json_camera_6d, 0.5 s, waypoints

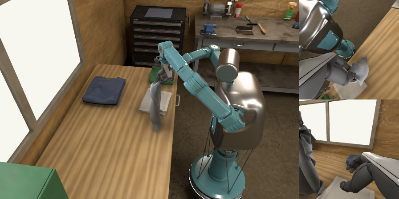R 116 -144 1654, -31 95 0, -95 -31 -2, 39, tips 15 20 124, 21 74 125, 4 74 125. L 53 -115 1398, -58 52 63, -77 -60 -21, 0, tips 24 -43 123, 21 -58 126, 3 -49 122. Base. Camera 1979, 1 -77 -64
{"right": {"position": [0.116, -0.144, 1.654], "rotation": [0.022, 0.003, -1.000, -0.951, -0.309, -0.022], "gripper": 0.039, "thumb": [0.015, 0.020, 0.124], "index": [0.021, 0.074, 0.125], "middle": [0.004, 0.074, 0.125]}, "left": {"position": [0.053, -0.115, 1.398], "rotation": [-0.275, 0.609, -0.744, -0.770, -0.603, -0.209], "gripper": 0.000, "thumb": [0.024, -0.043, 0.123], "index": [0.021, -0.058, 0.126], "middle": [0.003, -0.049, 0.122]}, "base": [0.000, 0.000, 0.000]}

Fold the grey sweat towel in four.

{"right": {"position": [0.116, -0.144, 1.654], "rotation": [0.022, 0.003, -1.000, -0.951, -0.309, -0.021], "gripper": 0.039, "thumb": [0.015, 0.020, 0.124], "index": [0.021, 0.074, 0.125], "middle": [0.004, 0.074, 0.125]}, "left": {"position": [0.053, -0.115, 1.398], "rotation": [-0.453, 0.575, -0.682, -0.702, -0.701, -0.125], "gripper": 0.000, "thumb": [0.021, -0.076, 0.104], "index": [0.019, -0.030, 0.112], "middle": [0.004, -0.043, 0.119]}, "base": [0.000, 0.000, 0.000]}
